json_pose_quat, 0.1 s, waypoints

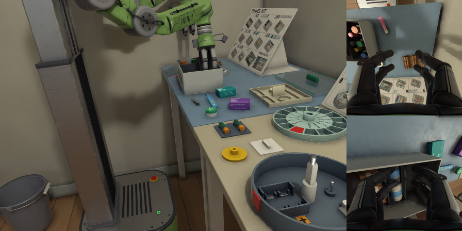R 443 -39 867, -3 -30 -95, -8 -95 30, 34, tips 19 -27 147, 18 23 147, -18 23 147, -18 -23 147. L 440 291 995, 0 -1 -100, 8 100 -1, 45, tips 19 30 147, 18 -30 146, -18 -31 146, -18 31 147. Base. Camera 167 -1030 1147, 10 91 -41, 98 -16 -11
{"right": {"position": [0.443, -0.039, 0.867], "rotation": [0.152, 0.988, -0.040, -0.007], "gripper": 0.034, "thumb": [0.019, -0.027, 0.147], "index": [0.018, 0.023, 0.147], "middle": [-0.018, 0.023, 0.147], "ring": [-0.018, -0.023, 0.147]}, "left": {"position": [0.440, 0.291, 0.995], "rotation": [0.001, -0.042, -0.999, 0.003], "gripper": 0.045, "thumb": [0.019, 0.030, 0.147], "index": [0.018, -0.030, 0.146], "middle": [-0.018, -0.031, 0.146], "ring": [-0.018, 0.031, 0.147]}, "base": [0.000, 0.000, 0.000]}

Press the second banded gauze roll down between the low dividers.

{"right": {"position": [0.444, -0.039, 0.873], "rotation": [0.153, 0.987, -0.040, -0.007], "gripper": 0.033, "thumb": [0.018, -0.027, 0.148], "middle": [-0.018, 0.023, 0.146], "ring": [-0.018, -0.022, 0.147]}, "left": {"position": [0.440, 0.290, 0.995], "gripper": 0.044}}
